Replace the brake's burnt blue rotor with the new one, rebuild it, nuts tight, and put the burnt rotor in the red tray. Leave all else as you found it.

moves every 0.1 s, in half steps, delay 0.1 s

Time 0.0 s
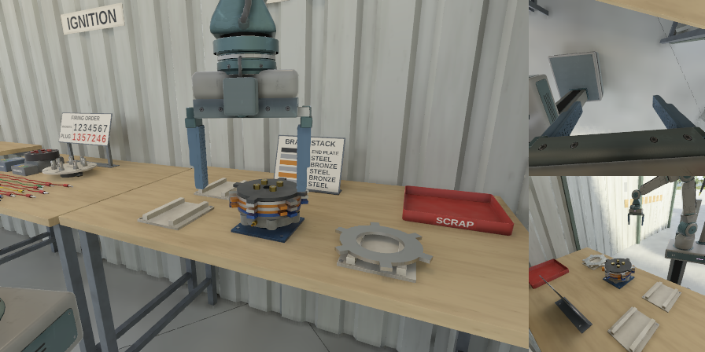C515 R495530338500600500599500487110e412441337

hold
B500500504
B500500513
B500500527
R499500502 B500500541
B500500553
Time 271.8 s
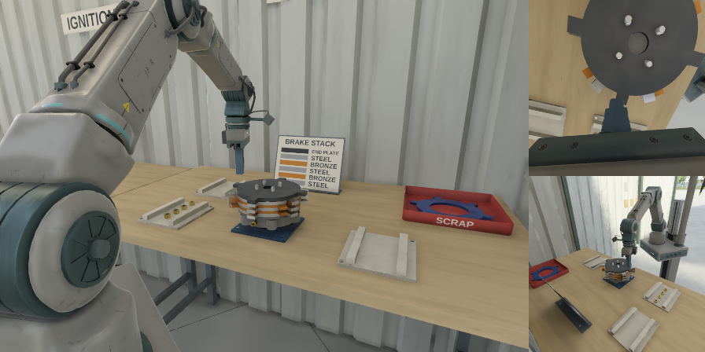C515 R475560467500600500506500400022e458474387

R394550564500418500500
R401560561500418500500
R402566560500418500500
R406564557502422501500
R418556551502432501500
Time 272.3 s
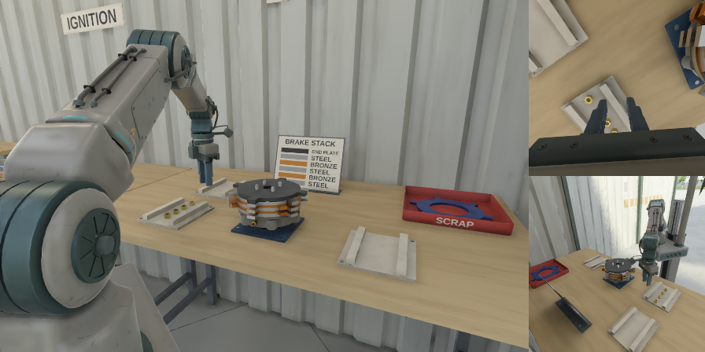C515 R450574482500600499568499427030e451490398

R439542536502448501500
R469522518500472500500
hold
hold
hold
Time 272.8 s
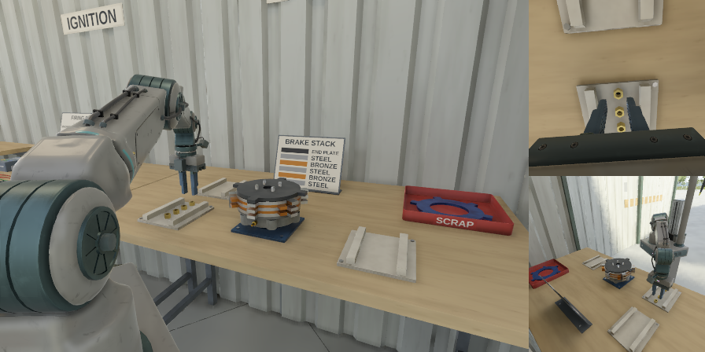C515 R436583490500600499591500458030e445506405

hold
R503520502502502501500
R507542504
R506548502500502500500
R503538502
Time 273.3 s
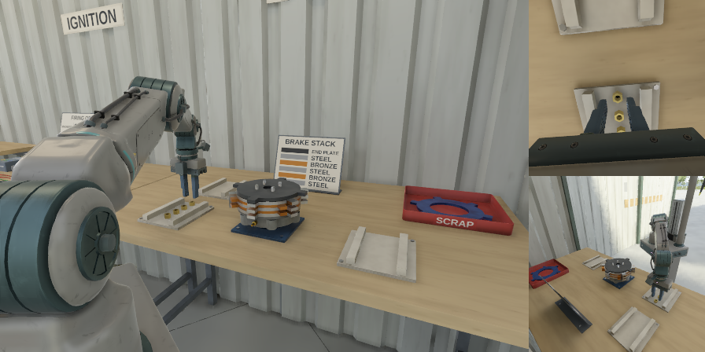C515 R437589491500600500590500457030e446509406

R500520500
R500508500
hold
hold
R500498500500500500470
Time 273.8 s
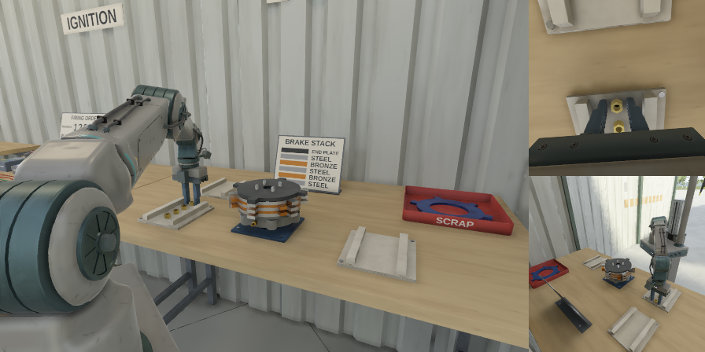C515 R437592491500600500590500457030e446510406

hold
hold
hold
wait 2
R501472498500488500500
R508444496500470500500
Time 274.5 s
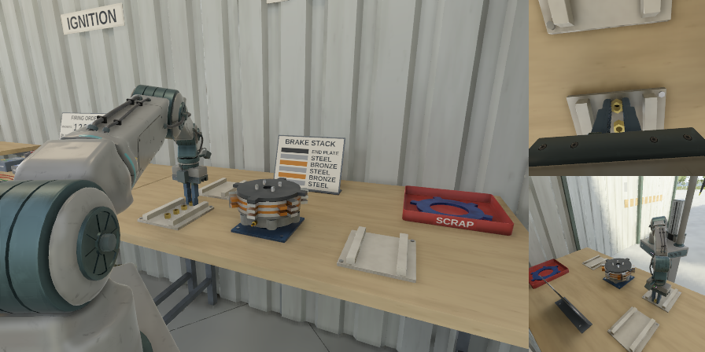C515 R437591491500600500592500460016e446509406

R529424486500442500500
R552422472500414500500
R571430463500398500500
R579444457501392498500
R583452455499392497500
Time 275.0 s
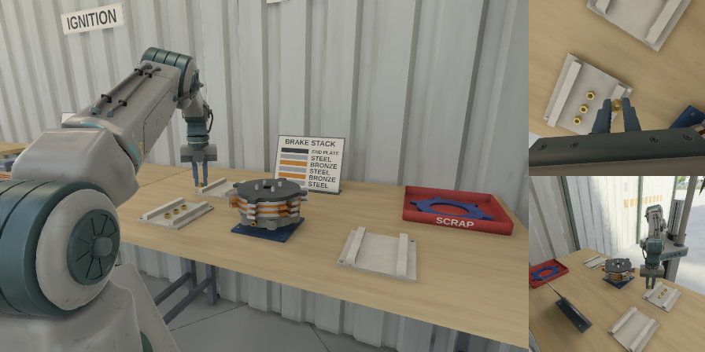C515 R452572484500600501593500536016e458491398

R586452454498392499500
R586456454500390500500
R588462455500390500500
R589466454499390497500
R592472453499390497500e574478451
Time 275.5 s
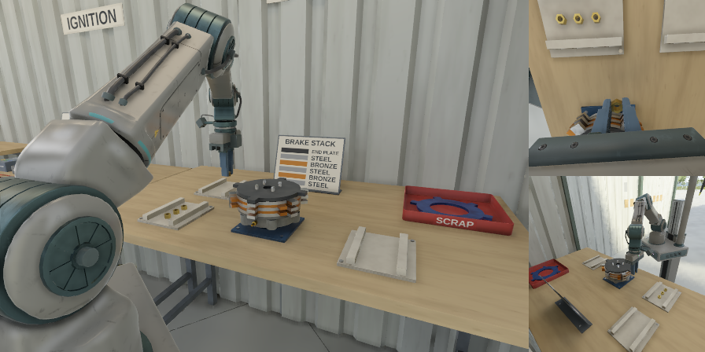C515 R473562473500600500529500596016e473481389

R594480450500390500500
R598488448499392502500
R598496448500392500500
R596500451500394500500
R582502456498410499500
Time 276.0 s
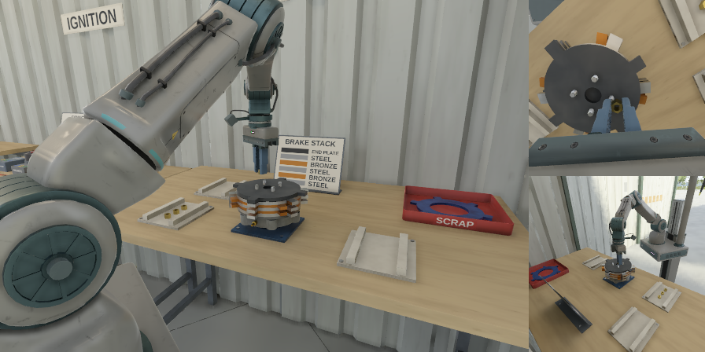C515 R501558458500600500427500569016e497477373

R563504467498432499500
R533502483501462498500
hold
R500498500500498500500
hold
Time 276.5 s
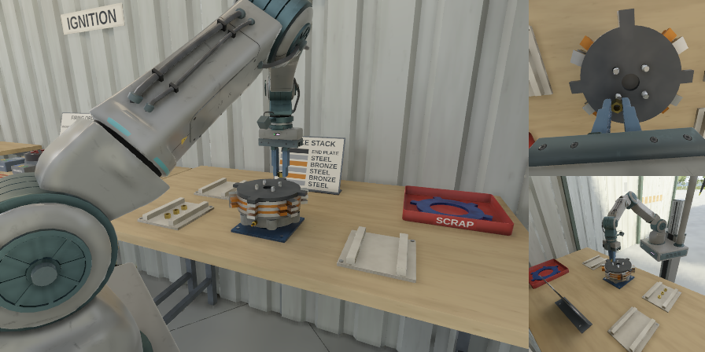C515 R510559454500600500409500542016e502478369

hold
R498510499
R496518499
R497520501
R500516500
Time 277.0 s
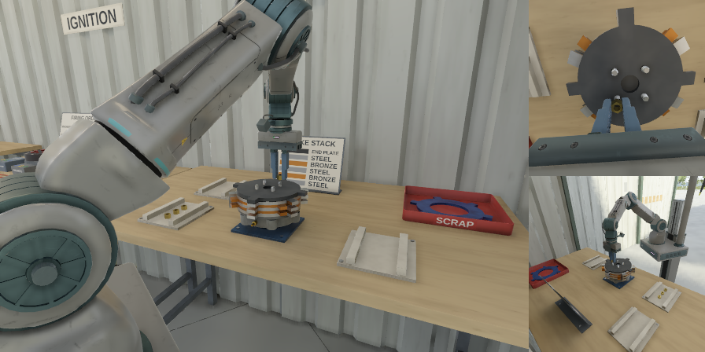C515 R509561454500600500409500542016e502479369

R500514500
R500512500500508500500
R500510500500550500500
R500504500500594500500
R500502500500616500500
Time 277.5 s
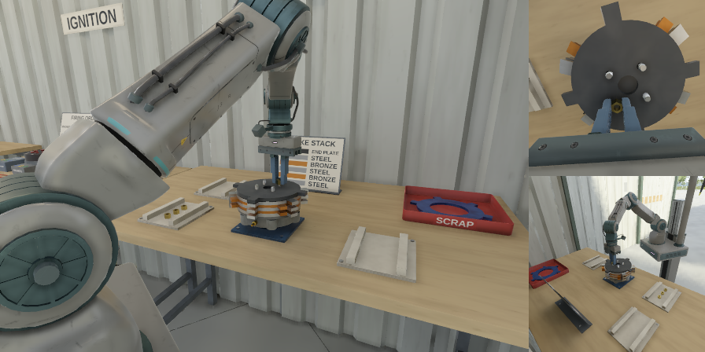C515 R509564454500600500422500563016e502479370

R500502500500620500500
R500502500500622500500
R501502498500622500500
R501502498500620500500
R501502498500620500500
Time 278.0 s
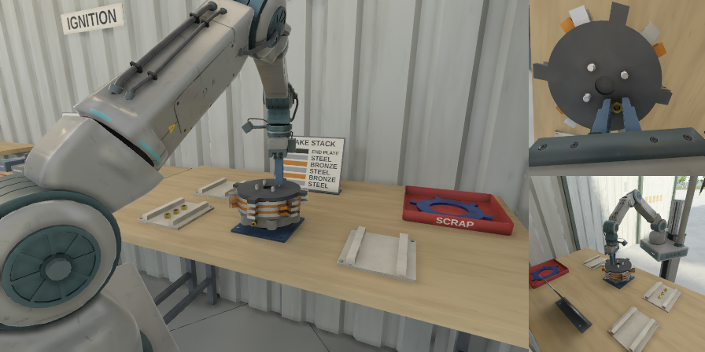C515 R509564454500600500533500594016e492474373

R501502498500622500500
R501502496500622500500
R501502496499620502500
R499502494499620502500
R499502494499622502500
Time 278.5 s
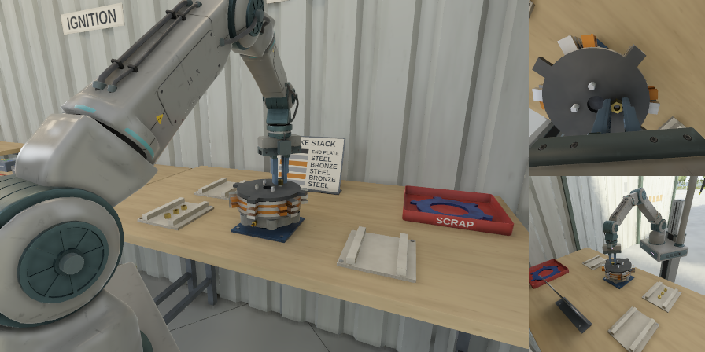C515 R509564455500600500599500511016e484472376

R498502496499622502500
R496502495499620502500
R496502495499620502500
R496502495499622502500
R495502497501622503500
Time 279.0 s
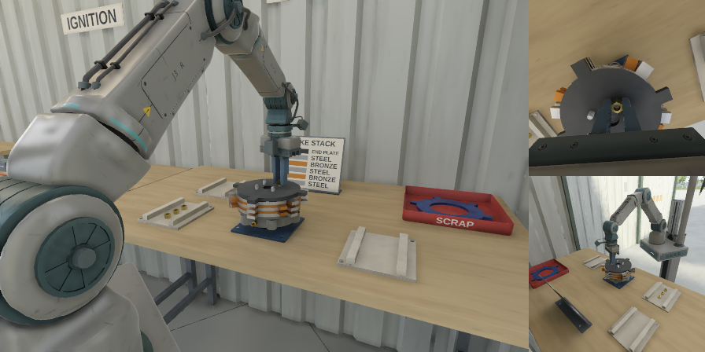C515 R510564454501600500552500415016e476471380

R495502497501620503500
R495502497501620503500
R494502498501620503500
R494502498501620503500
R494502498501620503500
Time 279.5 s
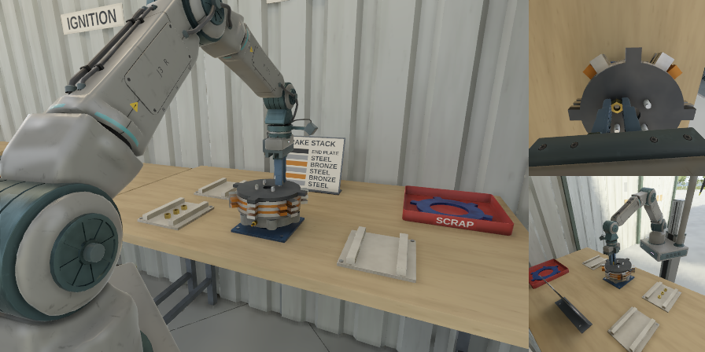C515 R510564454501600500446501416016e468472383

R496502499501622503500
R494502501501622503500
R494502501499614502500
R496502502499580502500
R496502502501542503500
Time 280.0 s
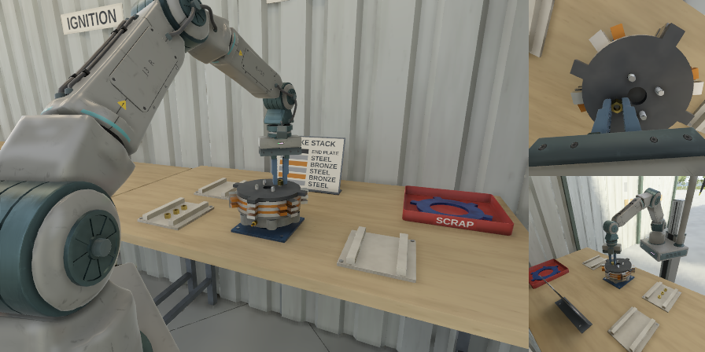C515 R510564454501600500400501501016e462474387

R496502502502516501500
hold
hold
R496502502500448500514
R496502502500398500500
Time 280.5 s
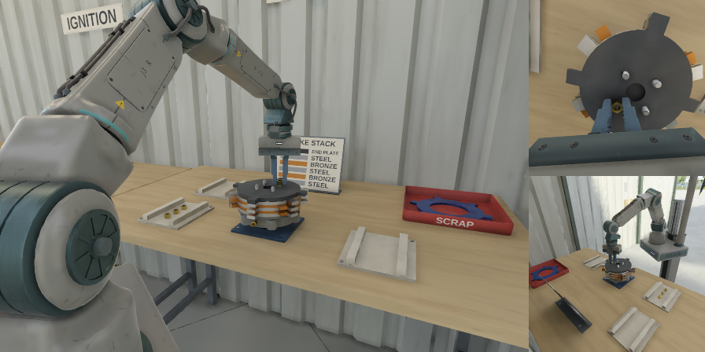C515 R509564454501600500400501495021e462474386

R499502502500378500500
R501498498500378500500
R500496500500378500500
R500498500500380500500
R500500500500380500500
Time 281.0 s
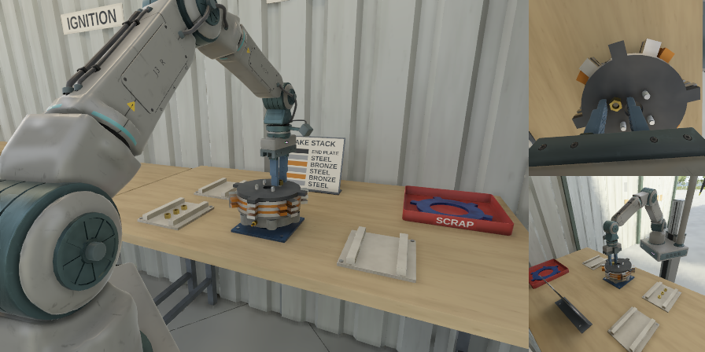C515 R509564454500600500462500408030e470472383

R500500500500378500500
R500498500500378500500
R502498501500380500500
R503498499500380500500
R501500498500380500500
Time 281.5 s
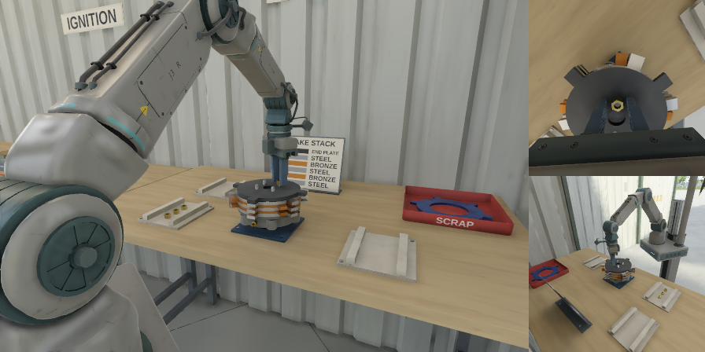C515 R509564454500600500567500426030e478471379

R498500499500380500500
R500500500501378498500
R500498500501378498500
R501498498500380500500
R500500500500380500500
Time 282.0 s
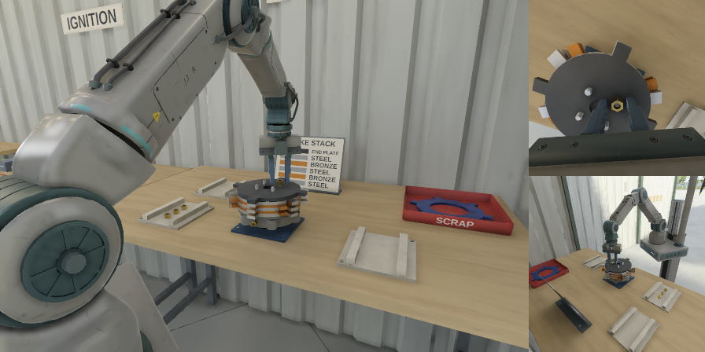C515 R509564454500600500596500528030e486472376

R502500501500380500500
R500498500498380499500
R501498498501380498500
R501500498501378498500
R501500498500382500500
